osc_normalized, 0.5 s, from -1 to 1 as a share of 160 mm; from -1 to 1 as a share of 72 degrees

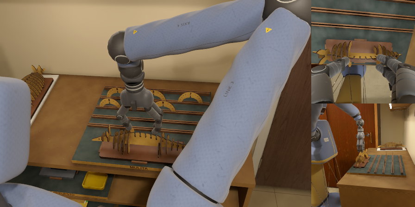R 589 -120 155, 1 -6 -100, -1 -100 6, 76, tips 0 -50 177, 15 48 178, -15 48 178. Base. Camera -147 -307 905, 75 14 -65, 14 -99 -4

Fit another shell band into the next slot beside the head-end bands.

[0.182, 0.007, -0.014, 0.002, 0.001, -0.120, 0.46, 0.000, 0.117, 0.000, 0.000, -0.120, 0.000, 0.000, -0.120, 0.000, 0.000, 0.000, 0.000]
